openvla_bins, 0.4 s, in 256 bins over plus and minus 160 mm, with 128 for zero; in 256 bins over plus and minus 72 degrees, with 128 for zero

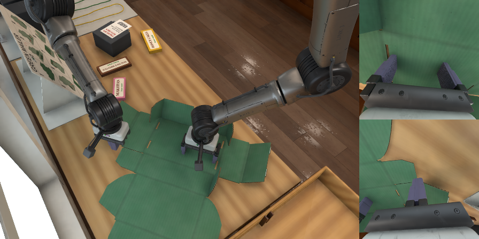R -205 77 940, -1 60 80, -95 -25 17, 0. L 67 110 971, -2 60 80, -95 -27 18, 93. Base. Camera 858, 2 -60 -80

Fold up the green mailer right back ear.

122 148 149 128 128 128 1 128 128 128 128 128 128 254 128 128 128
